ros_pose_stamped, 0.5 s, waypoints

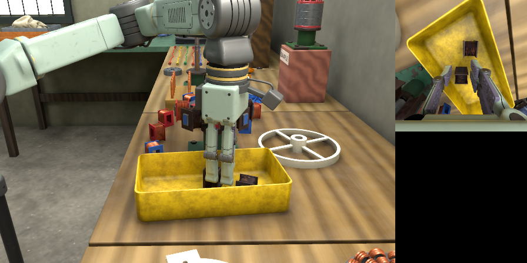R 688 -19 51, 0 0 -100, -26 -97 0, 40. Base. Camera 708 -534 328, -12 92 -38, 99 12 -1
pose: {position: {x: 0.6878, y: -0.0187, z: 0.0509}, orientation: {x: -0.992, y: 0.129, z: 0.001, w: 0.002}}
gripper: {position: 0.0402}
base: {forward: 0.0000, left: 0.0000, turn_left: 0.000}

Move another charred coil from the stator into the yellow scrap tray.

pose: {position: {x: 0.7248, y: 0.0153, z: 0.1299}, orientation: {x: -0.998, y: 0.062, z: 0.000, w: 0.001}}
base: {forward: -0.0003, left: -0.0002, turn_left: 0.000}
